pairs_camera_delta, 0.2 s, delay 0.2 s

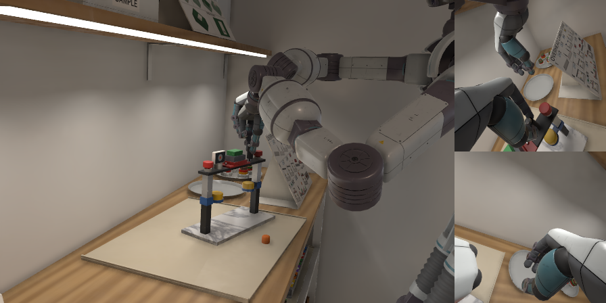R 68 -81 1553, -5 98 19, -80 -16 58, 21, tips 21 37 153, 34 79 154, 9 79 155. L 75 -16 1407, -5 98 20, 39 20 -90, 5, tips 21 -39 153, 24 -75 155, 9 -55 79. Base. Camera 1327, 5 -98 -19

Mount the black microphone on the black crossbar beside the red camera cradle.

R: position x=+0 y=+0 z=+0 grip=+1 thumb thumb_x=+0 thumb_y=+0 thumb_z=+0 index index_x=+0 index_y=+1 index_z=+0 middle middle_x=+0 middle_y=+0 middle_z=+0 | L: position x=+0 y=+2 z=+1 grip=-5 thumb thumb_x=+1 thumb_y=-10 thumb_z=-2 index index_x=+1 index_y=+10 index_z=-3 middle middle_x=+0 middle_y=+0 middle_z=+0 | base forward=+0 left=+0 turn_left=+0.0
